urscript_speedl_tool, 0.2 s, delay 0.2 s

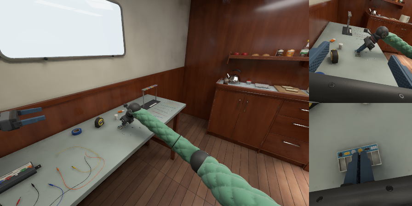R -237 528 794, -50 79 36, 58 0 81, 3. L -556 286 512, 69 7 72, 72 0 -69, 110. Camera 1394, 0 40 91, 100 -1 0

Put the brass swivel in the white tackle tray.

speedl(in_tool([0.009, 0.000, -0.014, 0.00, 0.00, 0.00]), a=5) # right
rq_move(216) # right
speedl(in_tool([0.000, 0.000, 0.000, 0.00, 0.00, 0.00]), a=5) # left
rq_move(0) # left
